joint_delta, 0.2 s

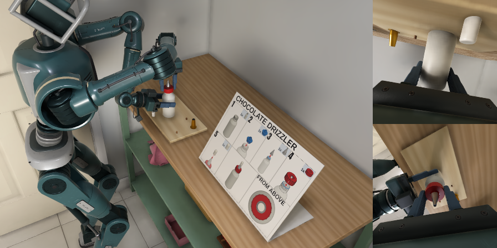R joints 109 5 -109 83 -68 77 -17, 448 37 157, -1 -1 -100, 100 -1 -1, 42. L joints 106 -12 -144 119 -149 96 -23, 453 37 84, 95 6 -30, -7 100 1, 55. Torso joints 418. Base. Camera 103 -1169 965, 26 73 -63, 94 -33 0

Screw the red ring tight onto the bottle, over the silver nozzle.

R520494474504517473788494 L501499502500502498497495
